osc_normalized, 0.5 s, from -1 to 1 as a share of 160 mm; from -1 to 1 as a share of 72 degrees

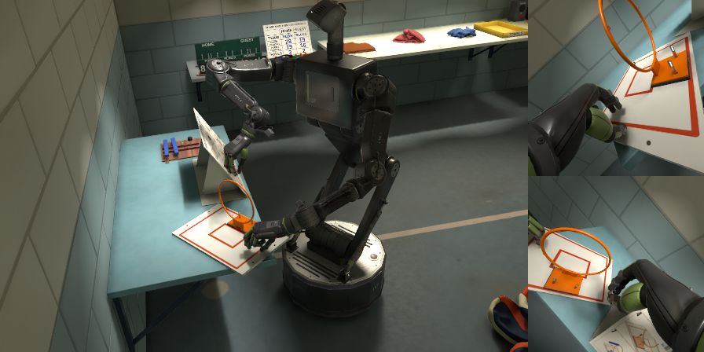R 493 -96 889, 10 -3 -99, 97 -22 10, 4, tips 16 36 124, 23 56 125, 7 55 125, -10 43 56, -22 42 51. L 631 137 739, 26 -31 -91, -57 71 -41, 29, tips 16 -25 124, 24 -69 125, 6 -70 125, -10 -40 66, -22 -39 59. Base. Camera 1428 1037 1724, -59 -62 -51, -70 71 -6

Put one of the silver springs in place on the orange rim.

[0.121, 0.530, -0.454, 0.030, 0.073, -0.118, 1.00, 0.000, 0.000, 0.000, 0.000, 0.000, 0.000, 0.000, 0.000, 0.000, 0.000, 0.000, 0.000, 0.000, 0.000, 0.000, 0.000, 0.002, 0.000, 0.000, 0.000, 0.000, 0.11, -0.007, 0.002, 0.000, 0.000, 0.000, 0.000, 0.000, 0.000, 0.000, 0.000, 0.000, 0.000, 0.000, 0.000, 0.000, 0.000, 0.000, 0.000]
